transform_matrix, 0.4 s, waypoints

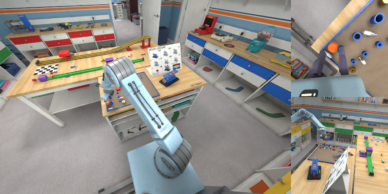R 629 263 90, 18 29 -94, 86 -50 0, 36. Base. Camera 13 157 699, 62 -24 -75, -35 -93 0
matrix: 0.472 0.864 0.176 0.629 0.812 -0.503 0.294 0.263 0.343 0.004 -0.939 0.090; gripper: 0.036
base: 0.000 0.000 0.000

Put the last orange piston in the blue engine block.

matrix: 0.472 0.864 0.177 0.623 0.812 -0.504 0.295 0.268 0.344 0.004 -0.939 0.058
